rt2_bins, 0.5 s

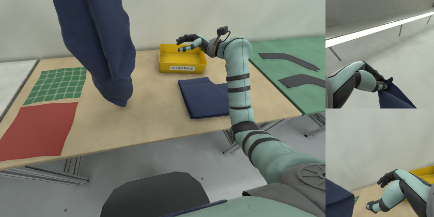R 590 -186 281, 17 95 -26, 98 -17 0, 49, tips 13 9 105, 18 70 106, 3 71 105. L 558 74 661, 79 -51 -35, -29 19 -94, 0, tips 14 -33 106, 18 -43 106, 3 -40 106. Base. Head -12 49. Camera 122 -16 533, 57 -13 -81, -20 -98 2

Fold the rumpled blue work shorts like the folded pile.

0 128 128 128 128 128 128 97 128 128 128 128 128 128 128 128 128 124 129 128 128 128 72 255 128 128 128 128 128 128 128 128 128 128 128 128 128 128
